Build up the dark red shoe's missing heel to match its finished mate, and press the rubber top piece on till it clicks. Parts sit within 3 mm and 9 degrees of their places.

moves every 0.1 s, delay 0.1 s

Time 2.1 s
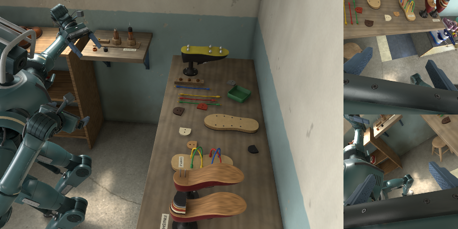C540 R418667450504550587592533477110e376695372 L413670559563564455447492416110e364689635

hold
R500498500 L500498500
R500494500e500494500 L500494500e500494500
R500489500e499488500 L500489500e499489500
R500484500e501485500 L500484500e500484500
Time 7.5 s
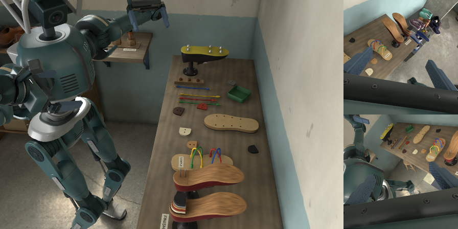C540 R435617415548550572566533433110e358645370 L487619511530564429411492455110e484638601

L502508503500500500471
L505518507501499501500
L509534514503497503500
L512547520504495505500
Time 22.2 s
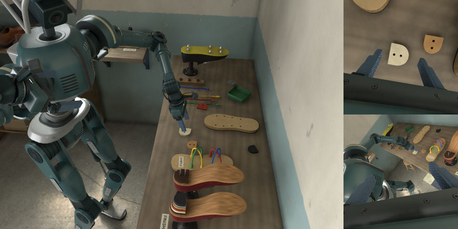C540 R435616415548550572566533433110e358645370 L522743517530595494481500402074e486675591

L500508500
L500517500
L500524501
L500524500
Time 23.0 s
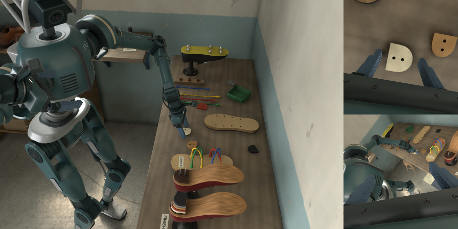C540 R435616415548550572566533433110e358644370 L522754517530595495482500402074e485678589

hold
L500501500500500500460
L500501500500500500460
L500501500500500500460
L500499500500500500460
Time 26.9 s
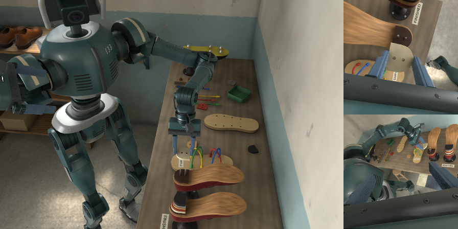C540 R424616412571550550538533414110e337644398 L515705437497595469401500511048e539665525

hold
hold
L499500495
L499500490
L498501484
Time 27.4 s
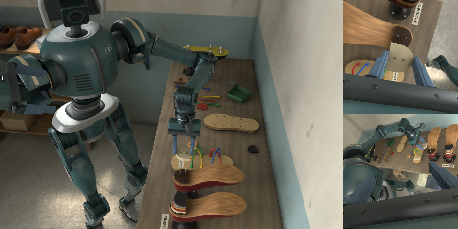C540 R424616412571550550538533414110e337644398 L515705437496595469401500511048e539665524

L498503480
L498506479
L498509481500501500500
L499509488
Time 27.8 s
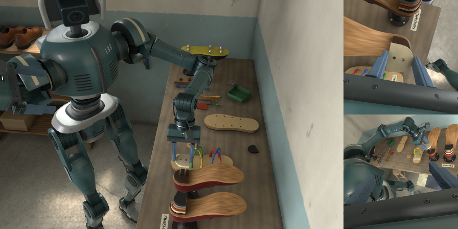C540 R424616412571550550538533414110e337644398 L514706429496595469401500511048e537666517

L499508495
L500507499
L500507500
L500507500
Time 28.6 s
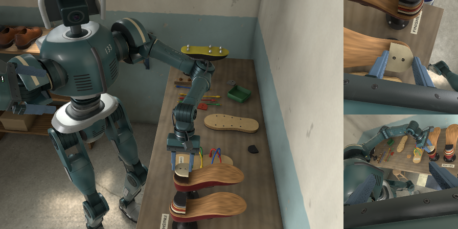C540 R424616412571550550538533414110e337644398 L514714426496595469401500512048e535669515

L499516500
L499511500
L500507500
hold
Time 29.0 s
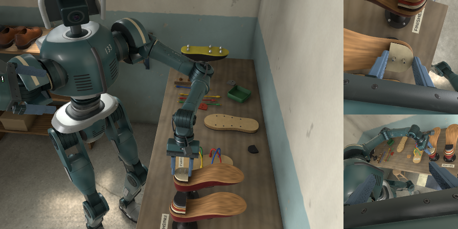C540 R424616412571550550538533414110e337644398 L514720426496595469401500511048e534672515

hold
hold
L500501500501500500526
hold
L500501500500500500500
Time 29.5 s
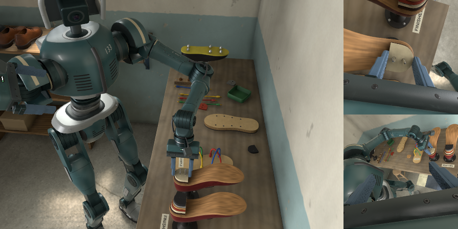C540 R424616412571550550538533414110e337644398 L514721426496595470401500511050e534672515

hold
hold
hold
L501497502500499500500
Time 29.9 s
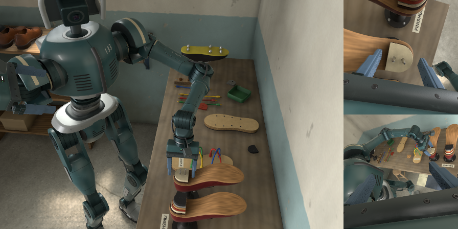C540 R424616412571550550538533414110e337644398 L514721426496595470401500512074e534672515

L502492506500498501500
L504487516501494502500
L508488535504485503500
L512492551506477504500
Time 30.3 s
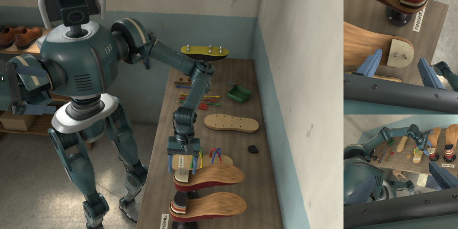C540 R424616412571550550538533414110e337644398 L515718429496595470400498508074e535671518

L514498559506471504500
L515502562505468503500
L515504559504466501500
L515506556502465500500
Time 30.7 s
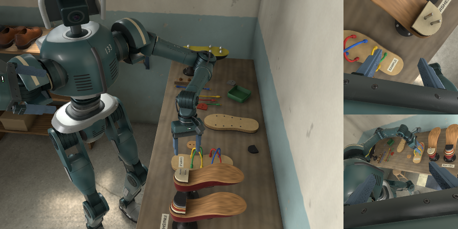C540 R424616412571550550538533414110e337644398 L520716452502597477405494468074e539669537

L514507553501465499500
L514507552499465499500
L513508551498464499500
L513508549497465499500
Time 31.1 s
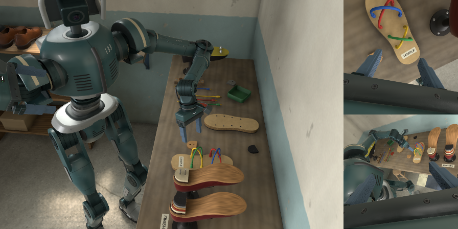C540 R424616412571550550538533414110e337644398 L526719475514597482433495426074e538667558

L513509549497465500500
L512509548497466502500
L511510549498465504500
L510510548500465504500
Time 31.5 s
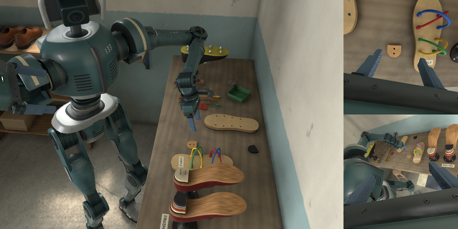C540 R424616412571550550538533414110e337644398 L532722496522597486478491403074e532660577

L510510549502465505500
L510511550503465505500
L510512551505465505500
L510512552507466504500
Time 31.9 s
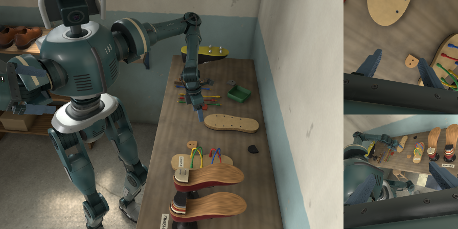C540 R424616412571550550538533414110e337644398 L536727517519598498529493405074e525649589

L510513554508466502500
L510514555508467500500
L511516558508467498500e489487511
L512516556507470496500
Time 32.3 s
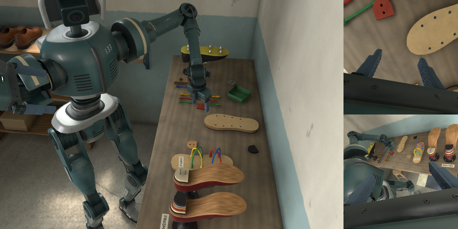C540 R424616412571550550538533414110e337644398 L540732540512598516572503431074e520641594

L511516551505475495500
L508516541504481496500
L506513527503488497500
L504509514501494498500
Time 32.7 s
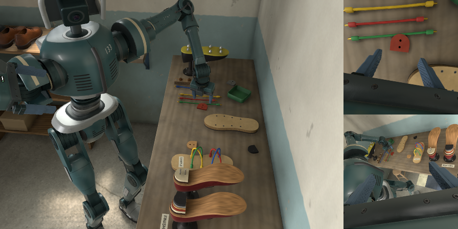C540 R424616412571550550538533414110e337644398 L545739561509596528593502463074e517637597

L501505505
L500501501500499499500
hold
hold
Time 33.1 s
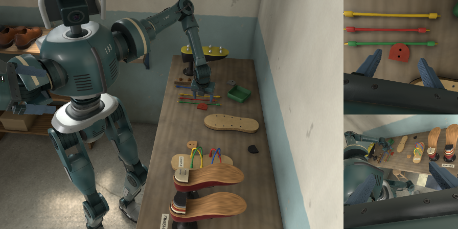C540 R424616412571550550538533414110e337644398 L546742565510595529595500468074e517637597

L500509499
L499519498
L499526498
L500527499
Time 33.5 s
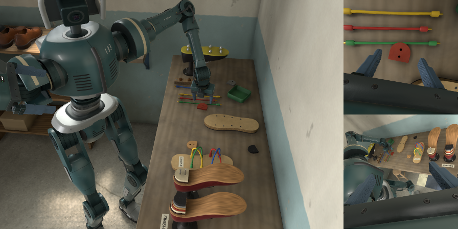C540 R424616412571550550538533414110e337644398 L546745564510595530595500468074e518640596

L499521500
L500512500
L500505500
L500502500
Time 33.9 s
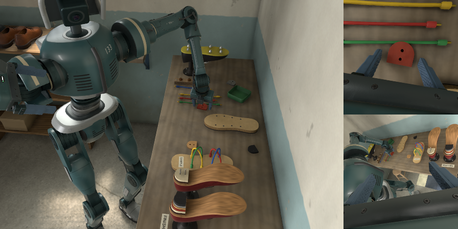C540 R424616412571550550538533414110e337644398 L546754564510595530595500468074e521645593

hold
hold
L500500500500500500460
L500500500500500500460
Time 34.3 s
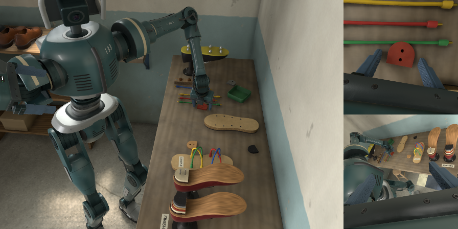C540 R424616412571550550538533414110e337644398 L546755564510595530595500468073e522646593

L500500500500500500460
L500500500500500500460
L500500500500500500460
L500500500500500500490
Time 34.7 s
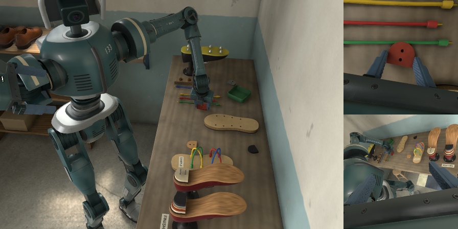C540 R424616412571550550538533414110e337644398 L546755564510595530595500468052e522646593

L500498499500501501490
L500491497500503501490
L499483492500506502500
L497474480500516506500
L497467468500526509500
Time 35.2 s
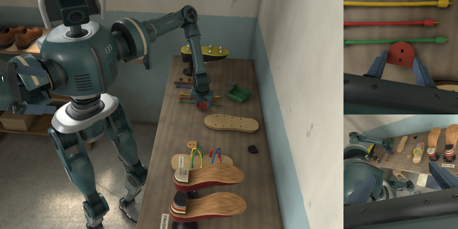C540 R424616412571550550538533414110e337644398 L545751563510595529593502464052e521644594

L496468460499533510500
L496473458498534510500
L496477458497535508500
L497479458496536506500
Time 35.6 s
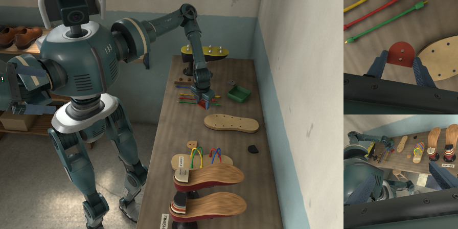C540 R424616412571550550538533414110e337644398 L544738547508597524569512428052e521643593

L496482460496536504500
L497483461495537503500
L497484462495537501500
L497485462495536499500
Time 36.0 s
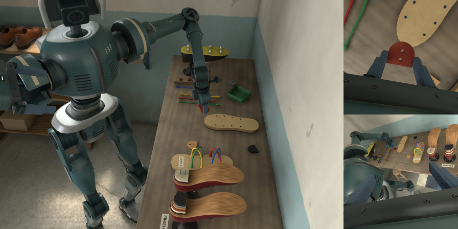C540 R424616412571550550538533414110e337644398 L542730530511598513522511403052e523646591

L497486463496536497500
L498487465497536497500
L498487464498536496500
L497487464499536495500
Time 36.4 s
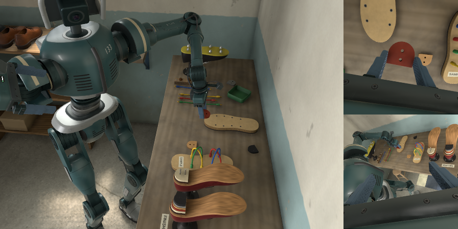C540 R424616412571550550538533414110e337644398 L541724515518598500469505405052e526650587

L496487464501536495500
L497488466502536496500e512510479
L497488465503537497500
L496488465504536497500
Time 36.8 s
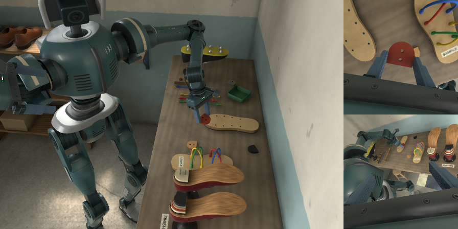C540 R424616412571550550538533414110e337644398 L539719500521597490426510433052e531656579

L495490466506536498500
L495490466506536500500
L495490466507536502500
L494490466507536503500
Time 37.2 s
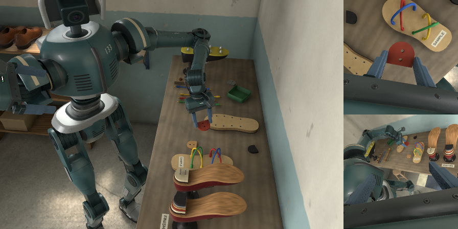C540 R424616412571550550538533414110e337645397 L538714486517598487403515480052e536661567

L494491467507535504500
L494491467507535506500
L494491466506536508500
L493492466505535509500
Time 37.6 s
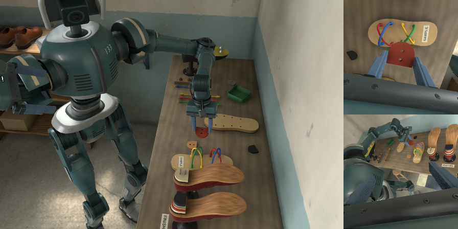C540 R424616412571550550538533414110e337645397 L535710471505600492406507533052e540663550

L493492465503535509500
L493492464502535510500
L493492462500535510500
L492493459498535510500
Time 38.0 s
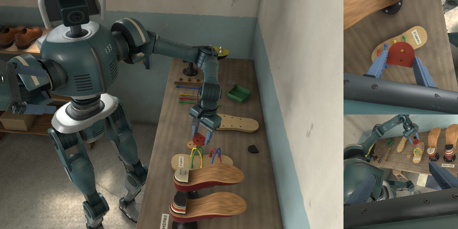C540 R424616412571550550538533414110e337645397 L532706456488599499434493575052e540663531

L492494456496535510500
L493495454494534509500
L494499455493531507500
L495504460492526506500
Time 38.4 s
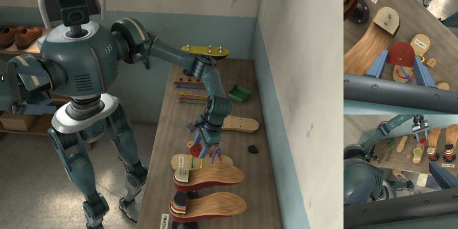C540 R424616412571550550538533413110e337645397 L529704438474596504481491598052e535661509

L496509472493519504500
L499512485495511501500
L501509495498505500500
hold
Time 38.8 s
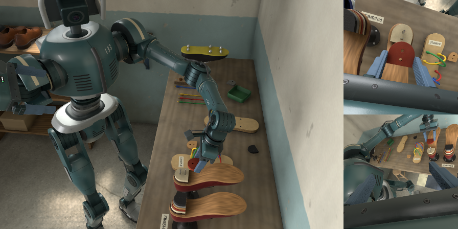C540 R424616412571550550538533414110e337645397 L527706425469595503510500599052e528660497

L500500500
hold
L499500500
L494500501
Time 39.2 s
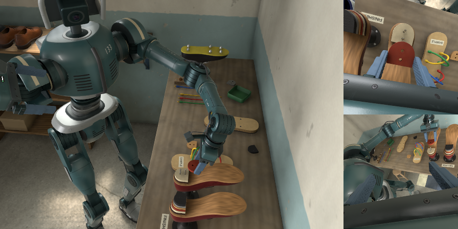C540 R424616412571550550538533414110e337645397 L527707425469595504511500599052e528661496

L487500501
L480501502
L476503503
L480505502
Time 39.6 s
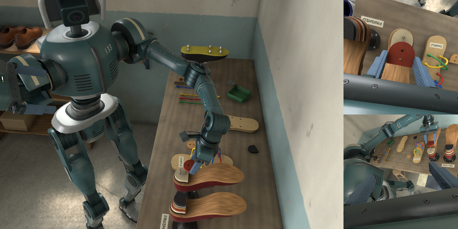C540 R424616412571550550538533414110e337645397 L522707425469595503511500599052e528662497

L488506501
L495506500
L499506500
L500507500
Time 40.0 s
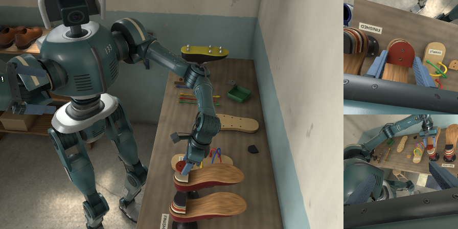C540 R424616412571550550538533414110e337645397 L516710426469595504511500599052e529664499

L500509500
L500510500
L500511500
L500511500
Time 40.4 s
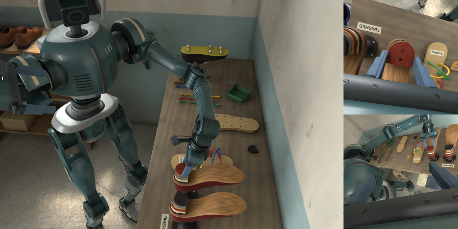C540 R424616412571550550538533414110e337645397 L516713426469595504511500599052e528666499

L500511500
L500509500
L500507500
L500503500
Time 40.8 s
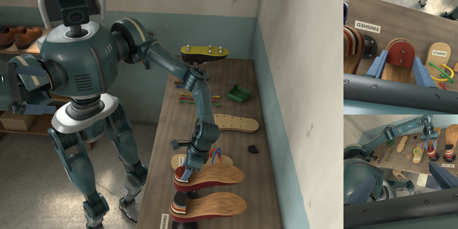C540 R424616412571550550538533414110e337645397 L516718426469595504511500599052e528668499

hold
hold
L500500500500500500516
hold
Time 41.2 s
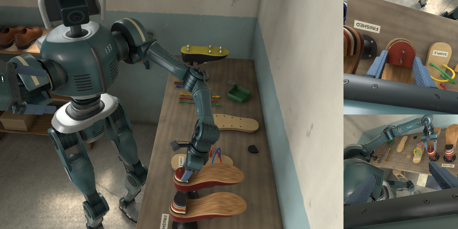C540 R424616412571550550538533414110e337645397 L516719426469595504511500599052e527668499

hold
hold
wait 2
L500496501500499500500
L500488503500498499500
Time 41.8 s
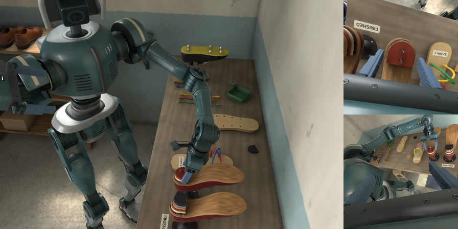C540 R424616412571550550538533414110e337645397 L516719426469595504511500599068e527668499

L503479512499493497500
L506473527498485493500
L510475539495478489500
L511483545492475485500
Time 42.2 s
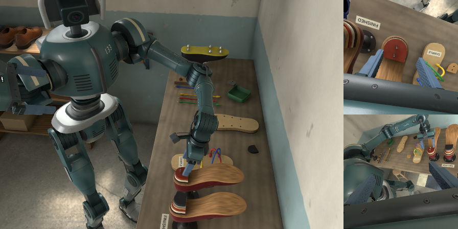C540 R424617412571550550538533414110e337645397 L517711431474597499500501600068e533666507

L511492546490473483500
L511498545490472484500
L511502547491471488500
L510506552493469493500
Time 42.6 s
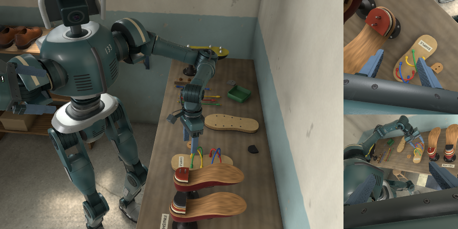C540 R424616412571550550538533414110e337645398 L522706450501598481464518592068e540664532

L508511553496468500500
L506516553499468509500
L505521551499470516500
L504525548498472519500
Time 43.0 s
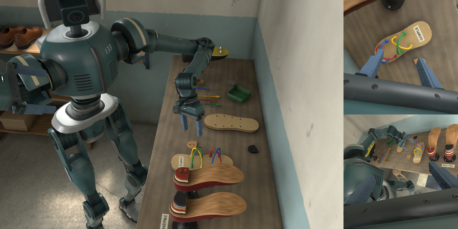C540 R424616412571550550538533414110e337645397 L526711473512597478428524565068e539664557

L503533543496473518500
L502541537494474516500
L502547528494478512500
L502546514496484506500
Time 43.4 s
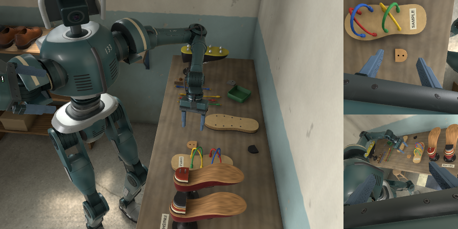C540 R424616412571550550538533414110e337645397 L527725491497597474405505529068e531658579

L500539504498490503500
L499527501499496501500
L500514500
L500506500
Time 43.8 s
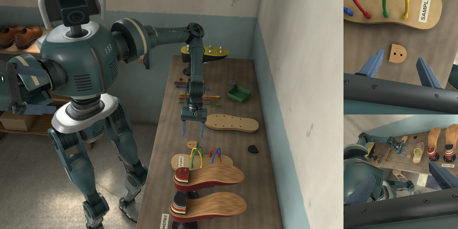C540 R424616412571550550538533414110e337645397 L528741495495595469401499513068e529660581

hold
hold
hold
L500508500
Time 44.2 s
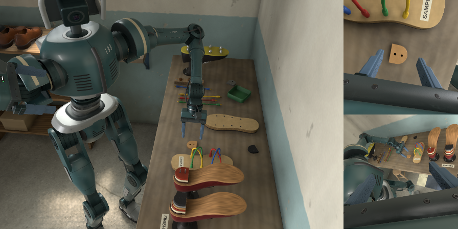C540 R424616412571550550538533414110e337645397 L528742495496595469401500513068e529661581

L500518500
L500524500
L501525500
L500519500
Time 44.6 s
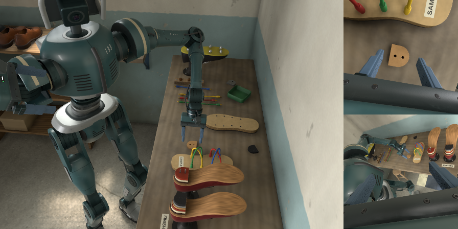C540 R424616412571550550538533414110e337645397 L528750495496595469401500513068e529664579

L500512500
L500505499
L500502500
hold
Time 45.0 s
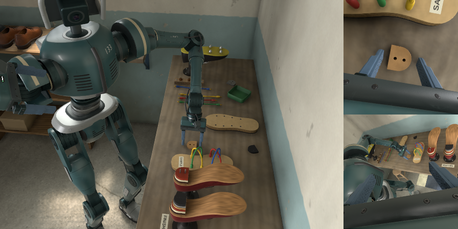C540 R424616412571550550538533414110e337645397 L528754495496595469401500513068e529667578

hold
L500500500500500500460
L500501500500500500460
L500501500500500500460
L500499501500500500460
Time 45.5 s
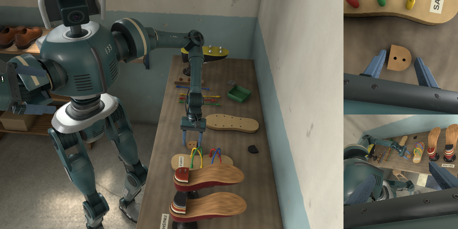C540 R424616412571550550538533414110e337645397 L528755495496595469401500513054e529667578

L500491501500500500460
L501480500500500500490
L501463499500499500490
L501448499500500499490
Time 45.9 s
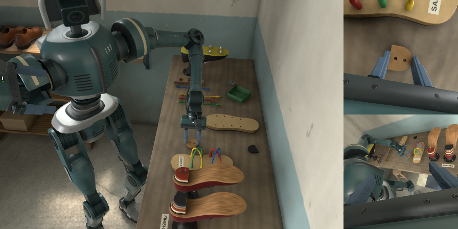C540 R424616412571550550538533414110e337645397 L528751495496595469401500513043e529665579

L500439500500500499500
L500439497501500499500
L497447481503499496500
L495456463504498491500e519516463
